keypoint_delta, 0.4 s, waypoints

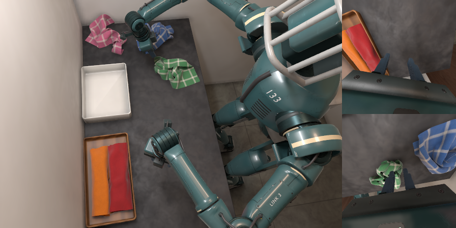R -24 977 754, 33 94 6, -16 0 99, 24. L 22 899 235, -1 100 -1, 94 1 -35, 49. Camera 1063, 5 91 42, 100 -6 0

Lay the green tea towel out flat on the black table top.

R500512504504498499504498499 L500500500
